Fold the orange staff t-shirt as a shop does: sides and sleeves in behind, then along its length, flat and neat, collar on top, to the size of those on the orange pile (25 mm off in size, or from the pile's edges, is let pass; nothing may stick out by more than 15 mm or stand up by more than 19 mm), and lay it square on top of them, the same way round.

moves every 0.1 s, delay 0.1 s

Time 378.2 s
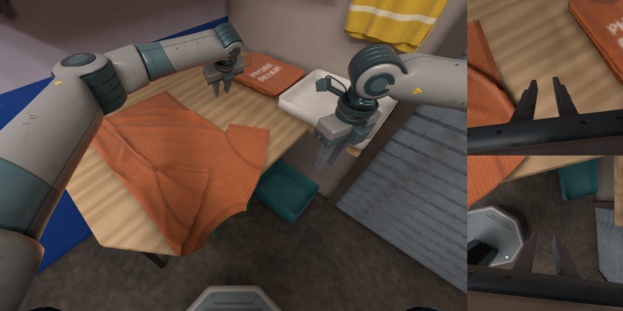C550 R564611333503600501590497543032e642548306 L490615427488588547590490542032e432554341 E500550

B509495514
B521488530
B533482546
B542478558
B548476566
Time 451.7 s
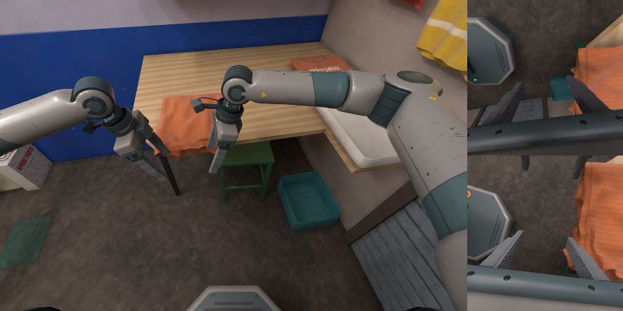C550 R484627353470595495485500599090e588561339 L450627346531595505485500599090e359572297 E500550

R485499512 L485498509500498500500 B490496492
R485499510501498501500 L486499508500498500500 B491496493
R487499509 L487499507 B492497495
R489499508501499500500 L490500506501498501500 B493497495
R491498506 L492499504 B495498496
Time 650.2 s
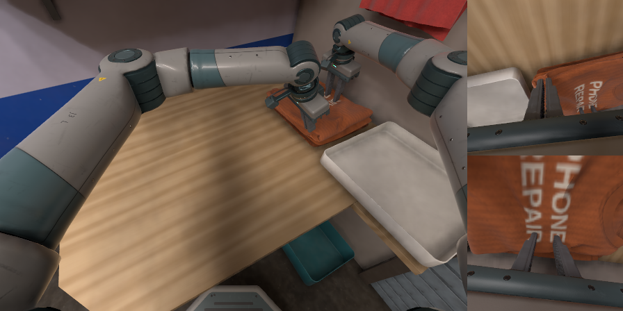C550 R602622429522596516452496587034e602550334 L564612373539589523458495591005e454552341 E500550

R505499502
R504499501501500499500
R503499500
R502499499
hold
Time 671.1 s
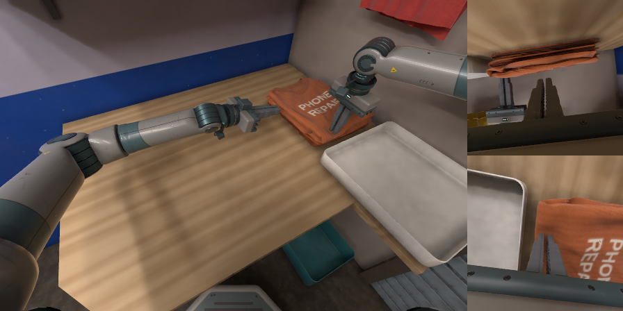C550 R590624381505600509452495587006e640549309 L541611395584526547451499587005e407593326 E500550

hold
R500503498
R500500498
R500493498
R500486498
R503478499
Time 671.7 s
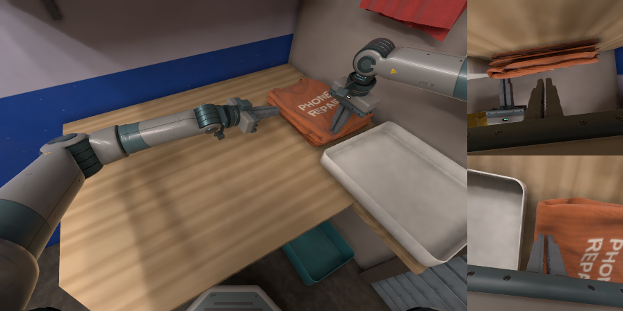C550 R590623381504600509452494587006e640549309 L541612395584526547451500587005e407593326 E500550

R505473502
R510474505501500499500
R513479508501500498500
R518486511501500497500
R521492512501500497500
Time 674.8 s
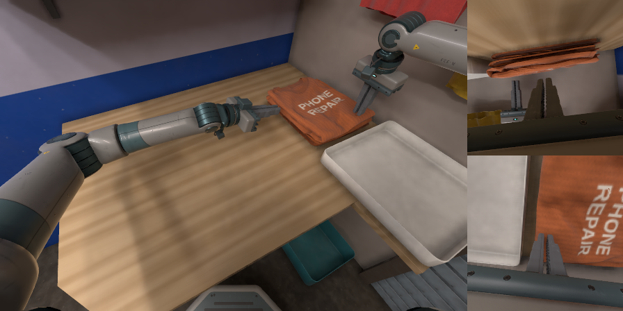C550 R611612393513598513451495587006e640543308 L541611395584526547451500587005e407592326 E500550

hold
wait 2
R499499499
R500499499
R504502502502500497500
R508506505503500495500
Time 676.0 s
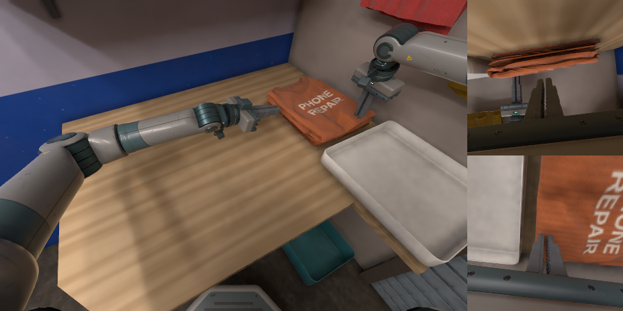C550 R615619395519597516451495587006e640545308 L541611395584526547451500587005e407592326 E500550

R500516497
R500511498
hold
R500506498
L500500500
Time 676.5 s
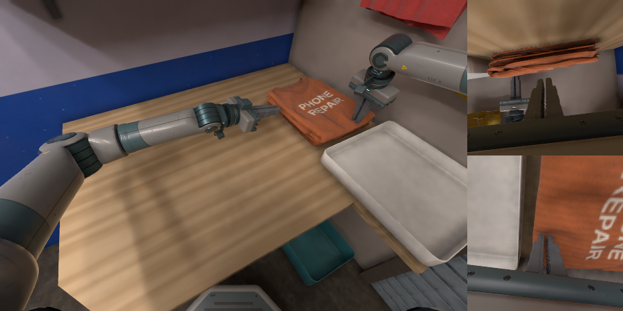C550 R615623396519597517451494587006e641548309 L541611395584526547451499587005e407592327 E500550

R500504498
R500501498
R500494498
R500486499
R503478501
R507471503
R511473506502500497500
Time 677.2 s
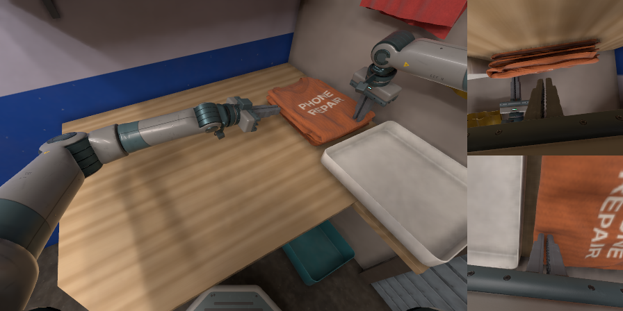C550 R615620395519597516451495587006e640547308 L541611395584526547451500587005e407592326 E500550

R514480509503500495500
R517487511505500492500
R519492513505501491500
R522496514504501492500
R522501515
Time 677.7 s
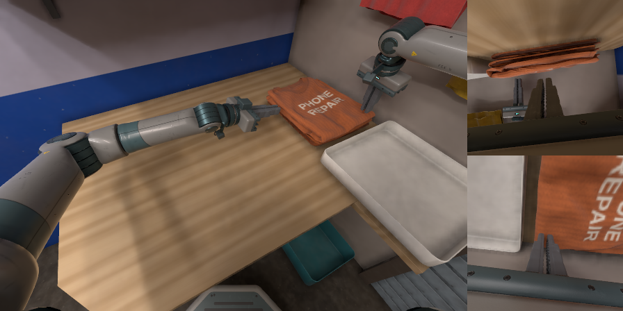C550 R621613399525595520451495587006e640544308 L541611395584526547451500587005e407592326 E500550

R517509511e494502506
R510517506e496507504
R504522501e498510502
R502523498e499511501
R501519498
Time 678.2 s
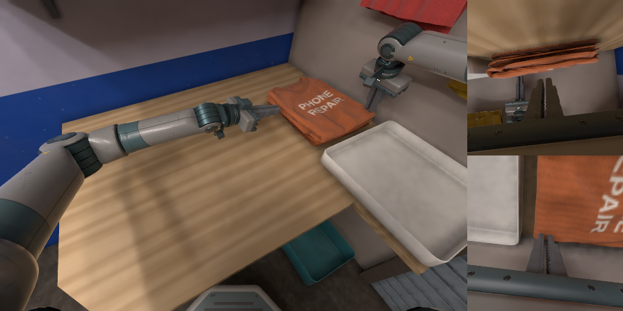C550 R627617403529593521451495587006e639545309 L541611395584526547451500587005e407592326 E500550

R500515497
R499510498
R499507498
hold
hold
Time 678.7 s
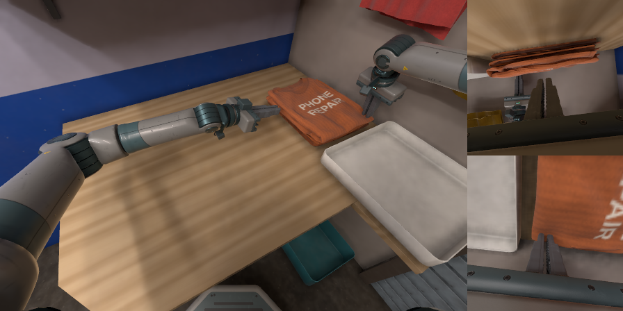C550 R628623403529593522451495587006e640548310 L541611395584526547451499587005e407593327 E500550

R500504498
R500501498
R500494498
R500487499
R498479501
R496474503
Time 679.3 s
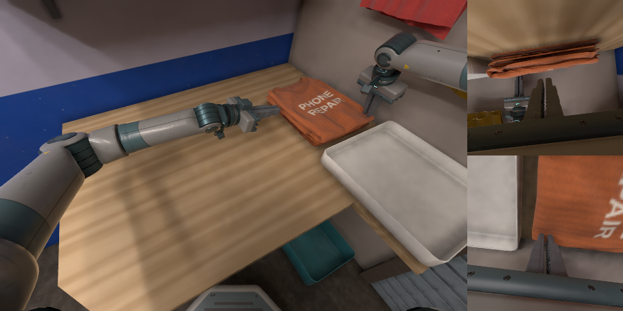C550 R628621403529593522451495587006e639547309 L541611395584526547451500587005e407592326 E500550

R493475507
R491479510
R488485515
R486490518
R486493517
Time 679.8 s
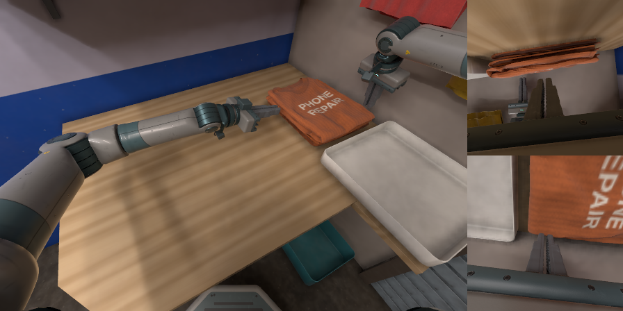C550 R625613407529593522451495587006e637544311 L541611395584526547451499587005e407592326 E500550

R488496514
R491497509
hold
hold
hold
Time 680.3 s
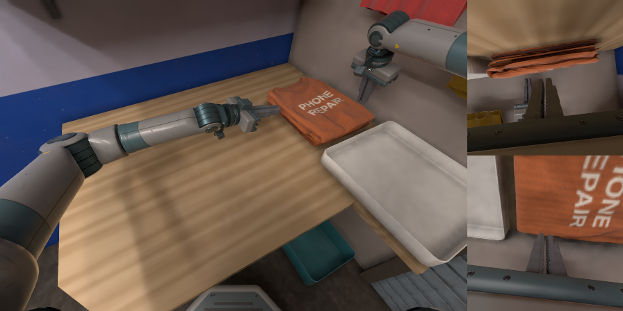C550 R622612411529593521451495587006e631544316 L541611395584526547451500587005e407593326 E500550

hold
R497501506501500499520
R496505512
R496512513502500498500
R498518509501500499500
R499521505
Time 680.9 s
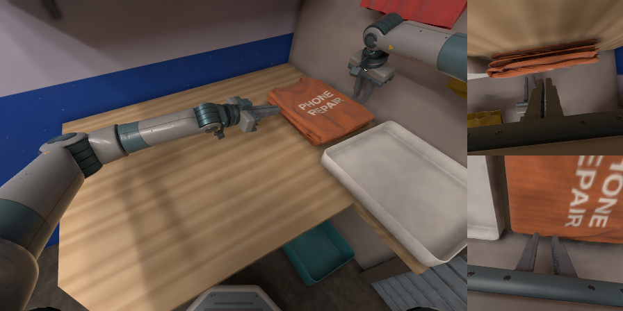C550 R621615414530593522451495587026e629544318 L541611395584526547451500587005e407593326 E500550

R502521502
R502519501
R501515500
R500510500
R500506499
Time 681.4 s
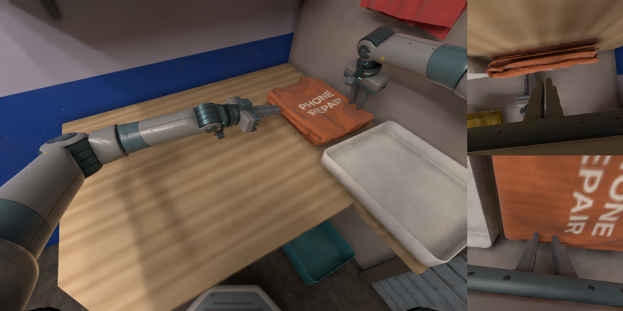C550 R621622416530593523451495587026e628548320 L541611395584526547451499587005e407593326 E500550

hold
hold
R500502499
R500499499
R500493499
R499485500
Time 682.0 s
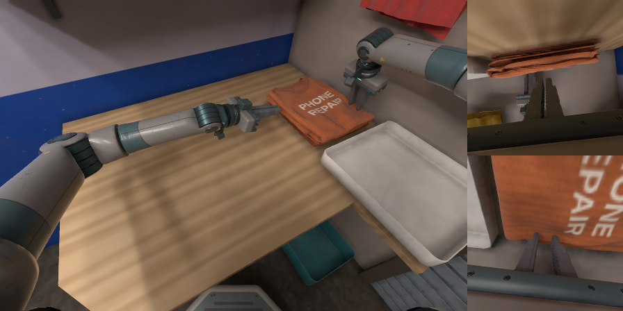C550 R622622416530593523451495587026e628549320 L541611395584526547451500587005e407593326 E500550

R496478503
R493475507
R489477511
R486482515501500500500
R483488518
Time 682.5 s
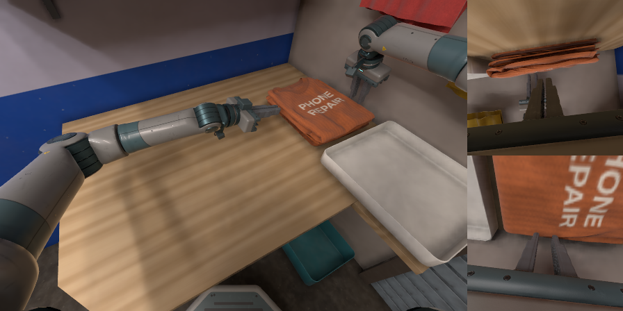C550 R620615418530593523451494587026e626546321 L541611395584526547451499587005e407593326 E500550

R482492520502500500500
R481495521
R481497522
R481499521
R482502520
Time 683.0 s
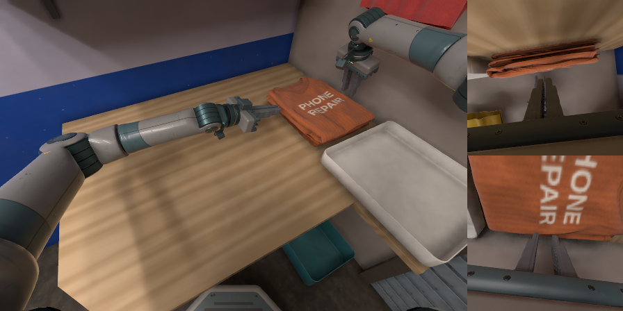C550 R613613426530592524451493587026e617545327 L541611395584526547451499587005e407593326 E500550

R487509515
R494515509
R499520504
R502521502
R503519501
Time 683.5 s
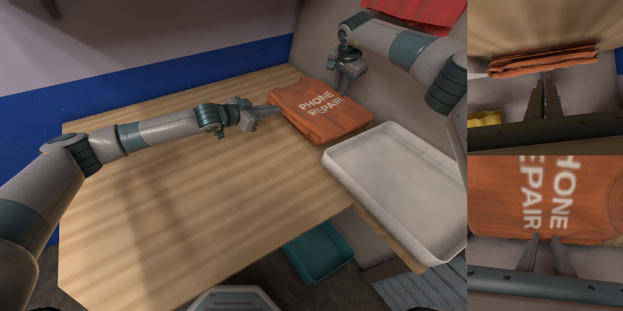C550 R610618431530592524451493587026e608548331 L541611395584526547451500587005e407593326 E500550

R502515500
R501510499
R500506499
R500504499
hold
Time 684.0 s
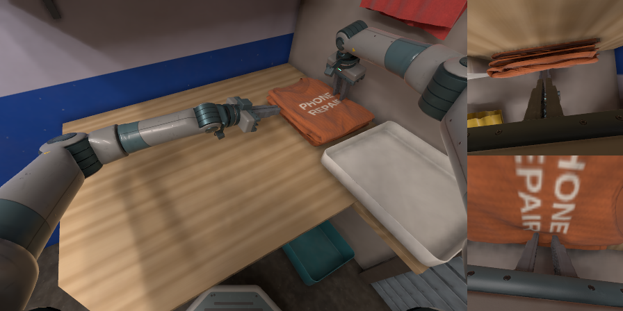C550 R611622432530592524451493587026e607551332 L541611395584526547451499587005e407593326 E500550

R500502499
R500499499
R500492499500500501500
R499484499500500501490
R497476502502500501500
R493471505504500502500
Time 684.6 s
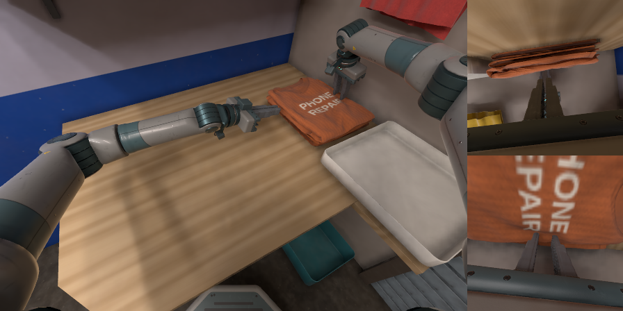C550 R611621432530592524451493587021e607550332 L541611395584526547451500587005e407592326 E500550

R489473509506500504500
R486480513508500506500
R482488517510499508500
R479492521510499508500
R479495520509499508500
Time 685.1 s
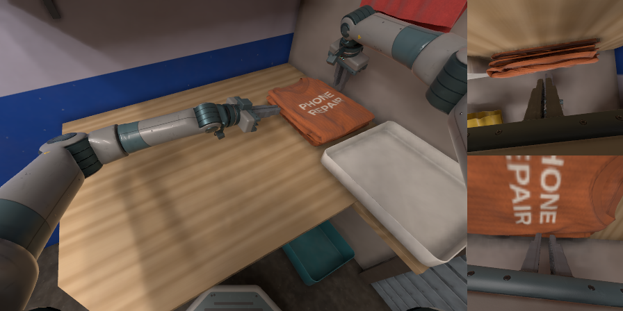C550 R607613436525592531452484586016e608547331 L541611395584526547451500587005e407593326 E500550

R482496517507500506500
R487497511505500504500
hold
hold
hold
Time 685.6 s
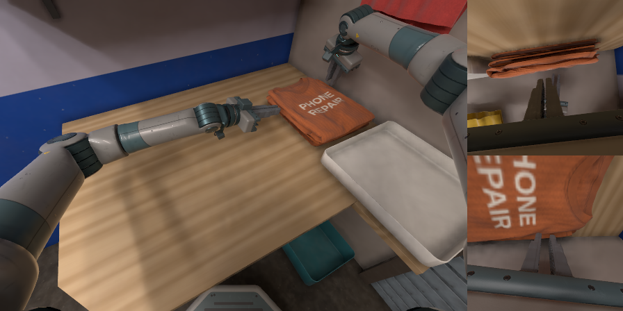C550 R601612443518590539453473584016e607548332 L541611395584526547451500587005e407593326 E500550

hold
R497499501501500501491
R494499503502500501500
R490499508503499503500
R487499511505499504500
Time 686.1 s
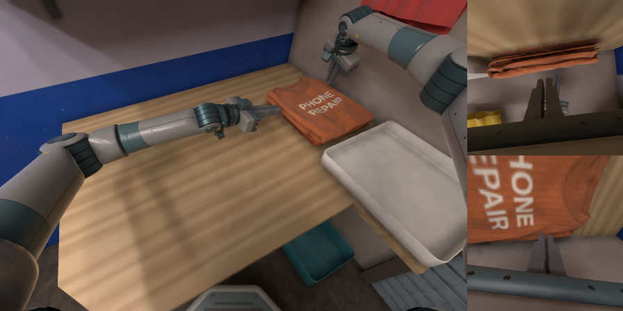C550 R600612444517590540453471584005e606548332 L541611395584526547451500587005e407593326 E500550

R485500514506499505500
R484501515507499505500
R484501516507499506500
R485502515508499506500
R486503514508499506500
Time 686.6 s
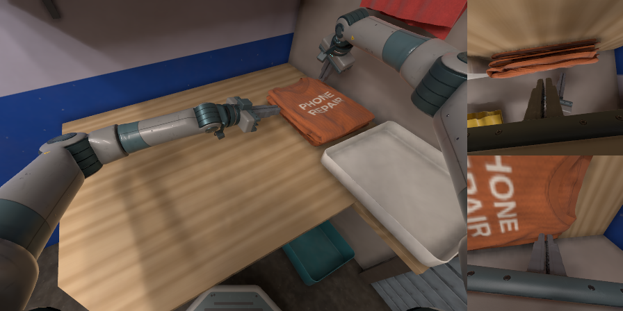C550 R595613449510588547455462581005e604550333 L541611395584526547451500587005e407593326 E500550

R488503512508499506500
R491504510507499506500
R493506509506500505500
R494509508505500504500
R495510507504500503500
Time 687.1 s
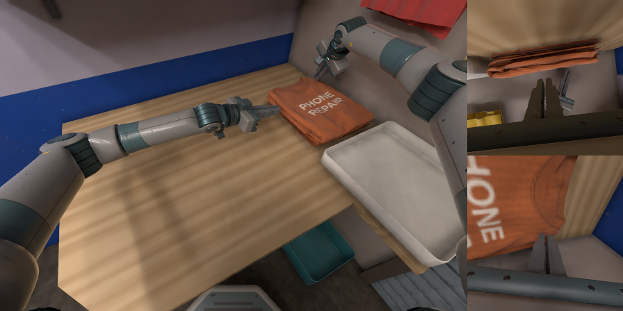C550 R591615454503584555457452576005e604554333 L541611395584526547451500587005e407593326 E500550

R496511506504500502500
R497512504
R498511502503500501500
R499509501
R499506500
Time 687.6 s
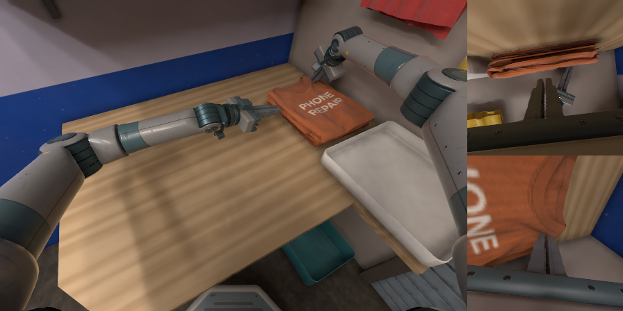C550 R590620457501581558459447574005e603558333 L541611395584526547451500587005e407593326 E500550

R500505500
hold
R501502500
R502501500
R503501501501500500500
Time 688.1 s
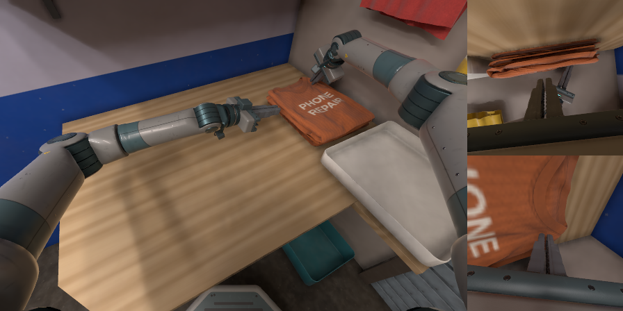C550 R590621458501581559459447574004e603559334 L541611395584526547451500587005e407593326 E500550

R505501502
R506501503501501499500
R507501503501501499500
R507501504
R508501503
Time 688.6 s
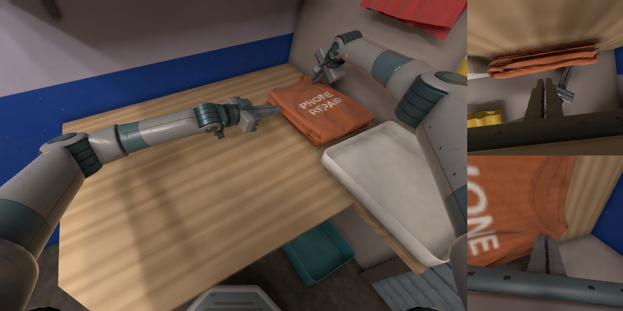C550 R592621459501580560459446573004e602559334 L541611395584526547451500587005e407593326 E500550

R507501503
R506501502501500499500
hold
R503500500
hold
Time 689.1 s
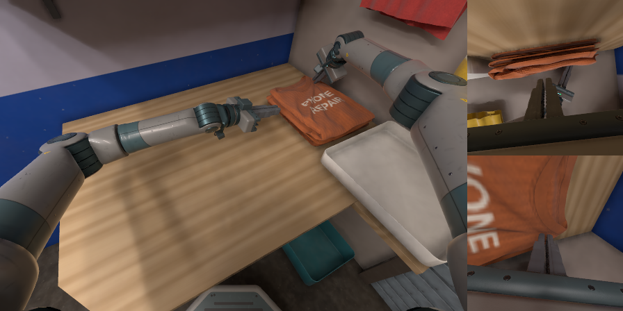C550 R594621461501580560459446573004e600560335 L541611395584526547451500587005e407593326 E500550

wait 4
R501502498
R502503497
R502504497
R502505497500501500500
R501505498
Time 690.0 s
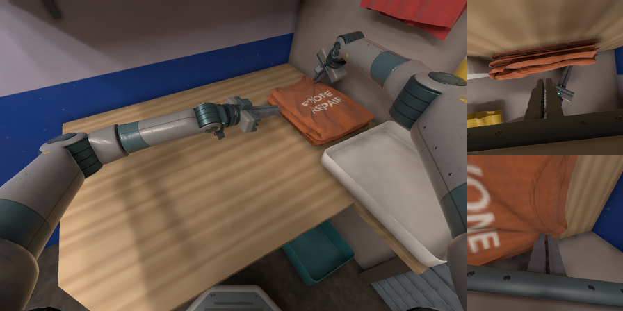C550 R594621461501580561459445573004e600560335 L541611395584526547451499587005e407593326 E500550

R501505498
hold
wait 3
R502500498
R502494497
R503490496499500499500
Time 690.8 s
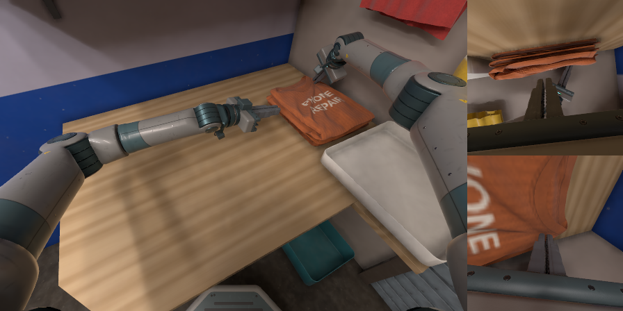C550 R594621461501579561459445573004e600560335 L541611395584526547451500587005e408593327 E500550

R503485495
R503483493498500498500
R502482490496501497500
R502483488495501496500
R503485486494501496500
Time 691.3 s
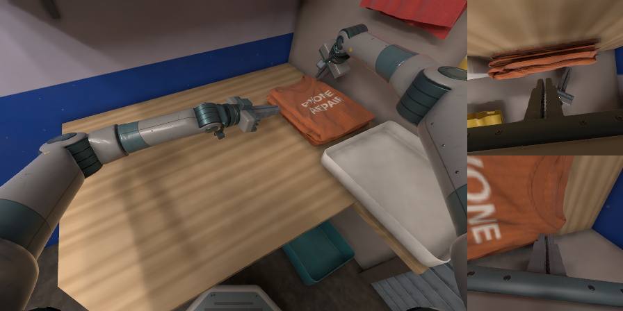C550 R595616459504581558458449575005e601556334 L541611395584526547451499587005e407593326 E500550

R505487483494500496500
R506488480494501496500
R506489479495501496500
R505491480496501497500
R504494483496500498500
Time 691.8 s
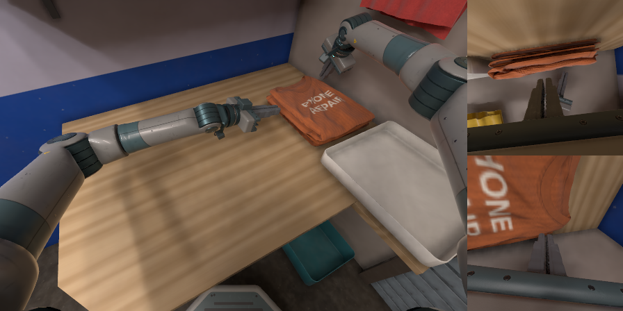C550 R597612453508585552457456578005e604552333 L541611395584526547451500587005e407593326 E500550

R504496487497500498500
hold
R500498494
hold
hold
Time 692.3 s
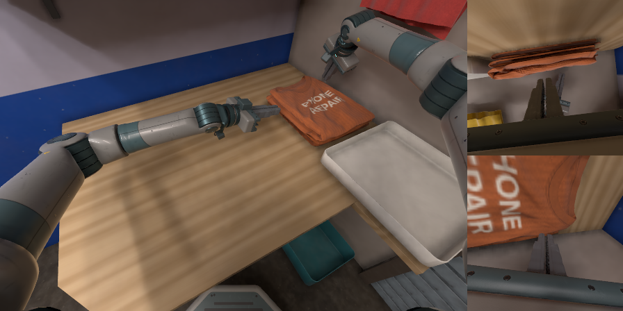C550 R598612449510586550456459580005e608551332 L541611395584526547451500587005e407593326 E500550

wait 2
R495498498499500501500
R491497497
R484496496498499502500
R477495495497498502500
R470494493496498503500
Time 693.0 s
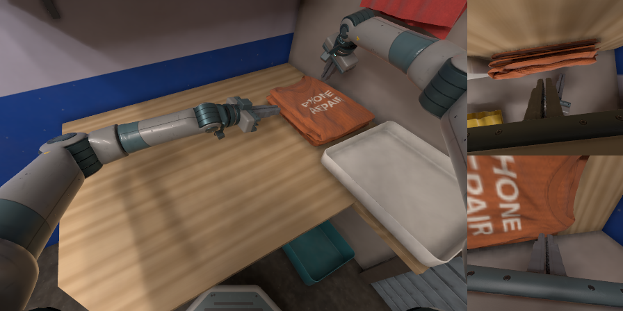C550 R597611449509587549456459580005e607550332 L541611395584526547451500587005e407593326 E500550

R465494492495498503500
R462494491495498504500
R461495490494497504500
R461495489494497504500
R461496489494497504500
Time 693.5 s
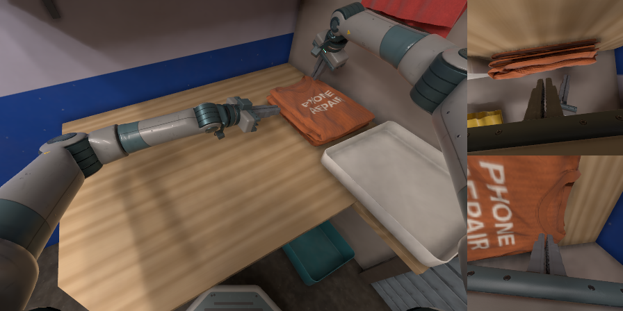C550 R584610447504590544456462581005e603549334 L541611395584526547451500587005e407593326 E500550

R461497488495497504500
R460497488495497504500
R461498487495498504500
R460499487494498504500
R460501486494498504500
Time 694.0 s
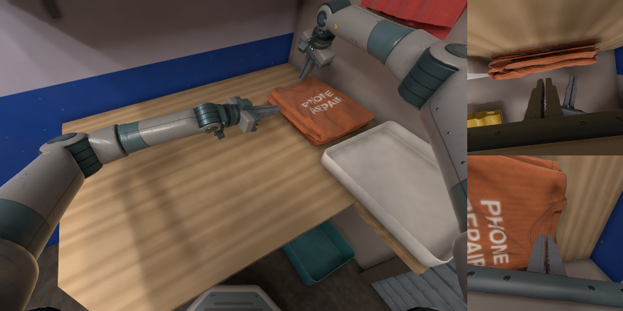C550 R570609443498593537454466582005e597548336 L541611395584526547451500587005e407593326 E500550

R460502486494498503500
R461503486495498503500
R462504486495498503500
R463505486495498504500
R464506486495498504500
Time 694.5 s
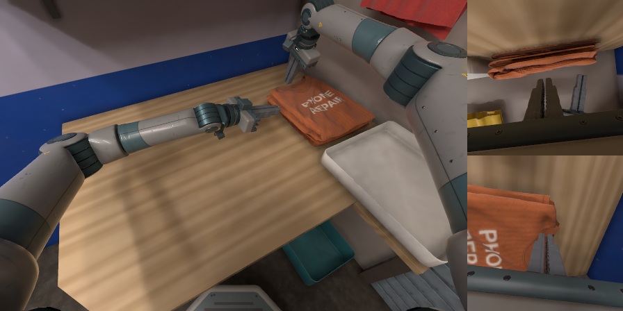C550 R555610438493595530454470583005e591548338 L541611395584526547451500587005e407593326 E500550

R470507488
R478509490
R485514493
R491519495
R495522496
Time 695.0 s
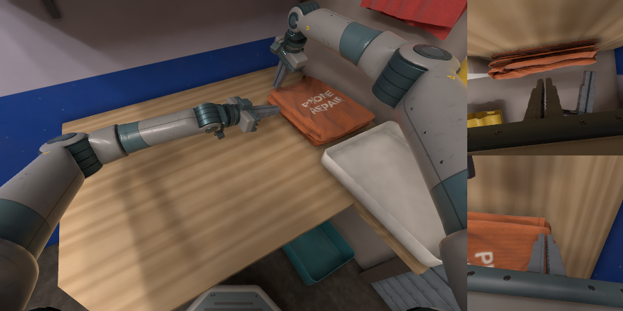C550 R544613435489596526453472584005e587550339 L541611395584526547451500587005e407593326 E500550

R497522496
R497518497
R497515497
R498510497
hold
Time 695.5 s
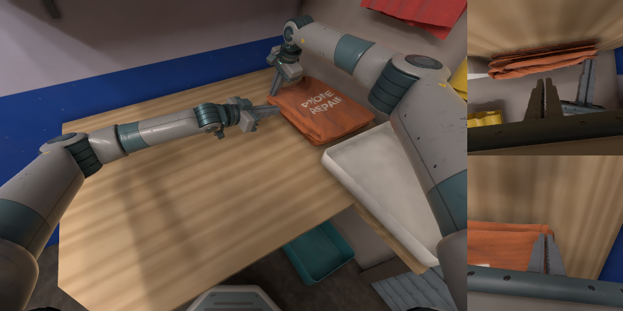C550 R542621434489596526453472584004e586554339 L541611395584526547451500587005e407593326 E500550

R499503498
hold
R499500498
R499497498
R499490498
R500483498
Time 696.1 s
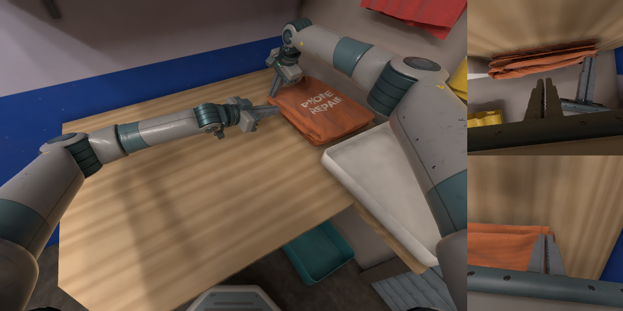C550 R542622434489596526453472584004e587555339 L541611395584526547451500587005e407593326 E500550

R502477496
R505476493
R505482493
hold
hold
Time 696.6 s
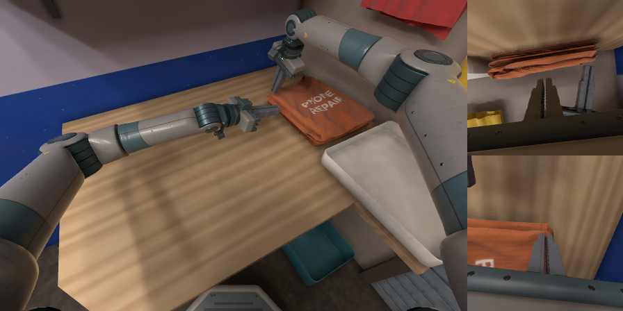C550 R543616432489596526453472584005e589551338 L541611395584526547451500587005e407593326 E500550

R501497498
hold
hold
R504498492498500499500
R508497486496500498500
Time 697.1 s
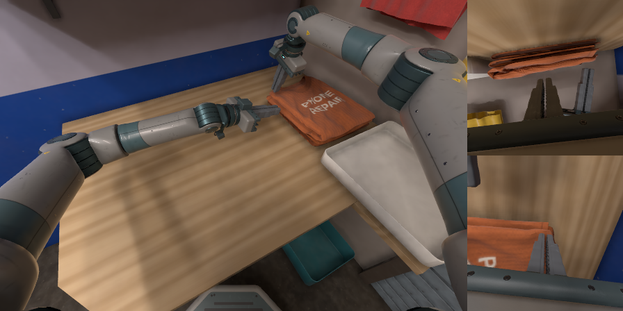C550 R544615432489596526453472584005e590551338 L541611395584526547451500587005e407593326 E500550

R511497480494500497500
R512496478493500497500
R513496476492500497500
R513498477493500497500
R509506482
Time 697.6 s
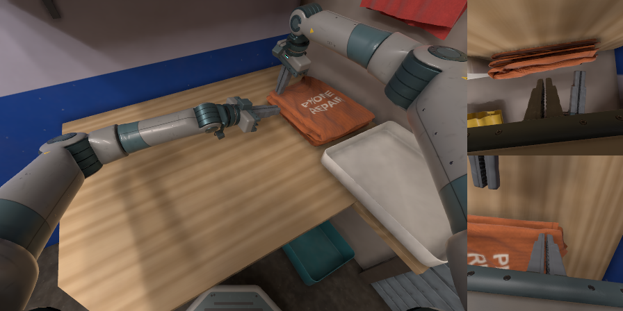C550 R547614426492598519453479586005e593549337 L541611395584526547451500587005e407593326 E500550

R504514488497500499500
R499521493
R498522496
R497520497
R497515497
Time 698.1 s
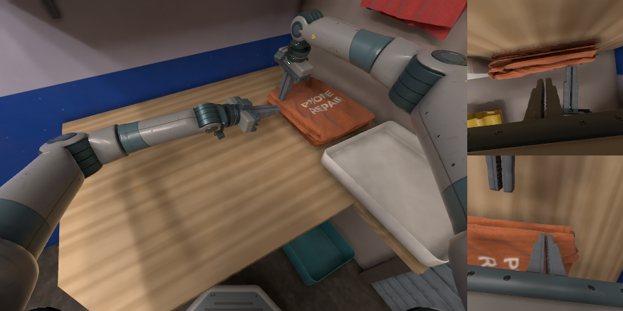C550 R549619422494599515452484586005e595551337 L541611395584526547451500587005e407593326 E500550

R498510497
R498506498
R499503499
hold
R499500499
